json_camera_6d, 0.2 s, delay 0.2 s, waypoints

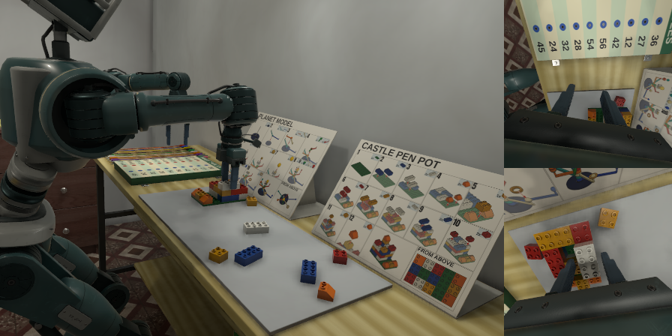R -74 48 1220, -8 96 26, 52 26 -81, 48. L -265 -94 1339, -8 96 26, 95 0 30, 48. Base. Camera 441, 8 -96 -26
{"right": {"position": [-0.074, 0.048, 1.220], "rotation": [0.848, -0.072, 0.525, 0.524, 0.263, -0.810], "gripper": 0.048}, "left": {"position": [-0.265, -0.094, 1.339], "rotation": [-0.291, -0.267, 0.919, 0.953, -0.002, 0.302], "gripper": 0.048}, "base": [0.000, 0.000, 0.000]}

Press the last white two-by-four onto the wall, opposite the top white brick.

{"right": {"position": [-0.067, 0.028, 1.201], "rotation": [0.849, -0.070, 0.525, 0.523, 0.264, -0.811], "gripper": 0.048}, "left": {"position": [-0.266, -0.093, 1.339], "rotation": [-0.291, -0.267, 0.919, 0.953, -0.002, 0.302], "gripper": 0.048}, "base": [0.000, 0.000, 0.000]}
